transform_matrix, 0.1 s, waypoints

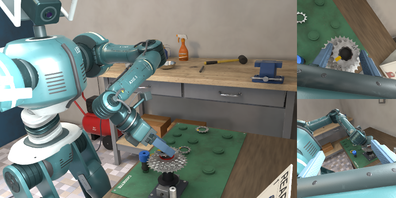R 266 -289 389, 32 93 -19, 94 -34 -6, 110. L 486 -32 149, 56 43 -71, 70 -70 13, 64. Base. Camera 792 -633 536, -47 82 -33, 88 48 -7
right matrix: 0.118 0.939 0.322 0.266 0.164 -0.338 0.927 -0.289 0.979 -0.056 -0.194 0.389; gripper: 0.110
left matrix: 0.439 0.702 0.560 0.486 0.574 -0.699 0.426 -0.032 0.691 0.134 -0.710 0.149; gripper: 0.064
base: 0.000 0.000 0.000

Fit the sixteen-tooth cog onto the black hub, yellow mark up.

left matrix: 0.496 0.709 0.501 0.487 0.518 -0.705 0.485 -0.034 0.697 0.019 -0.717 0.145; gripper: 0.054
